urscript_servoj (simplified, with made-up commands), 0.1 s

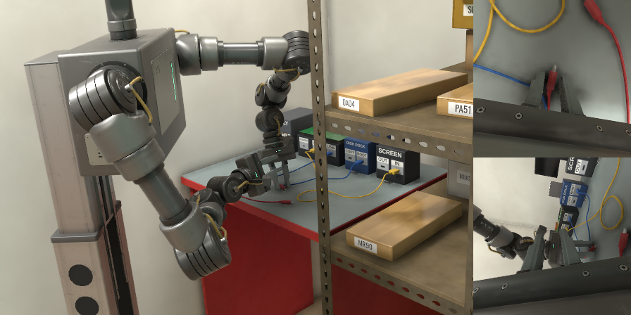R joints 24 -1 -96 98 44 -19 -99, 362 235 141, 61 79 2, 31 -21 -93, 26. L joints 89 8 134 114 70 -16 -98, 370 385 15, 14 -31 -94, -92 -40 0, 25. Torso joints 778. Base. Camera 449 -1301 698, -12 94 -32, 99 10 -9
right: servoj([0.4139, -0.0153, -1.6783, 1.7058, 0.7616, -0.3403, -1.7268])
right: rq_move(196)
left: servoj([1.5464, 0.1372, 2.3384, 1.9931, 1.2248, -0.2785, -1.7178])
left: rq_move(198)
set_torso([0.778])
set_base([0.000, 0.000, 0.0000])

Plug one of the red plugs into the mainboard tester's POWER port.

left: servoj([1.5461, 0.1374, 2.3384, 1.9920, 1.2245, -0.2782, -1.7169])
left: rq_move(255)
set_base([0.000, 0.000, -0.0002])
